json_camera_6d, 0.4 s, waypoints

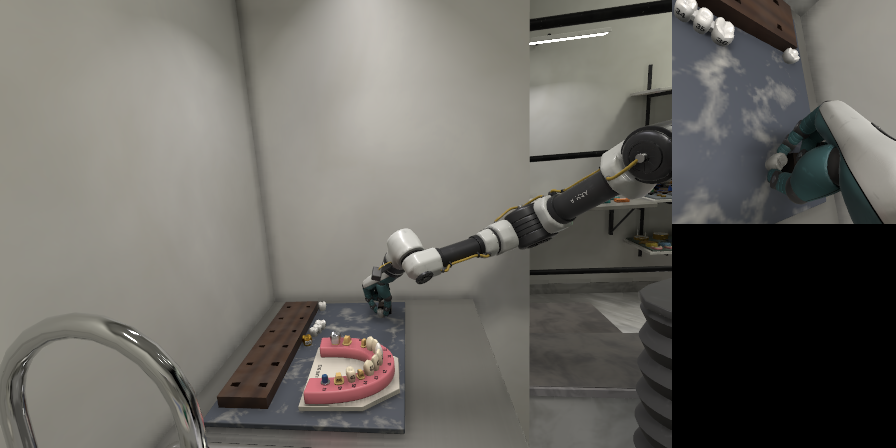R 123 235 1096, 21 93 31, -73 -6 68, 7, tips 15 31 124, 15 63 126, 6 44 71, -10 40 63, -21 39 57. Base. Camera 486, -9 -98 -19
{"arm": {"position": [0.123, 0.235, 1.096], "rotation": [-0.652, 0.369, -0.663, -0.729, -0.062, 0.682], "gripper": 0.007, "thumb": [0.015, 0.031, 0.124], "index": [0.015, 0.063, 0.126], "middle": [0.006, 0.044, 0.071], "ring": [-0.010, 0.040, 0.063], "little": [-0.021, 0.039, 0.057]}, "base": [0.000, 0.000, 0.000]}

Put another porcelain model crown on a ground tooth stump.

{"arm": {"position": [0.096, 0.234, 1.086], "rotation": [-0.514, 0.374, -0.772, -0.839, -0.032, 0.543], "gripper": 0.000, "thumb": [0.016, 0.048, 0.119], "index": [0.018, 0.047, 0.121], "middle": [0.006, 0.044, 0.067], "ring": [-0.010, 0.040, 0.059], "little": [-0.021, 0.039, 0.054]}, "base": [0.000, 0.000, 0.000]}
